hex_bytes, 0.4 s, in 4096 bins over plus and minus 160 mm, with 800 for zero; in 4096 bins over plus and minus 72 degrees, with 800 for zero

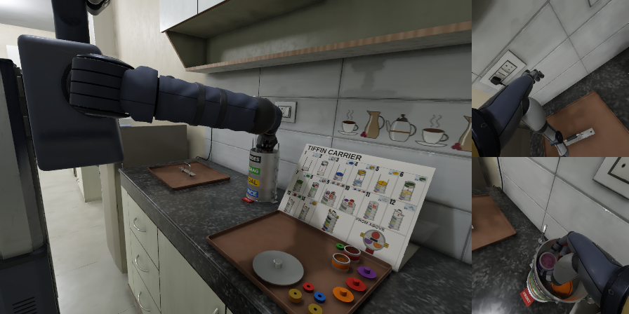R 105 229 1024, -31 94 13, 38 0 92, 25, tips 15 20 124, 15 74 126, 6 45 63, -10 43 55, -22 42 51. L -197 109 1243, 14 98 10, -79 17 -59, 96, tips 15 37 106, 21 -130 107, 4 -131 108, -13 -131 105, -30 -124 84. Base. Camera 426, 1 23 97, 100 -4 0

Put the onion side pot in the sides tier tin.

853805717800800800B0F80E7D08037FE8397F0800800800800800800800800800800800800800800800000800800800800800800800800800800800800800800800800800800
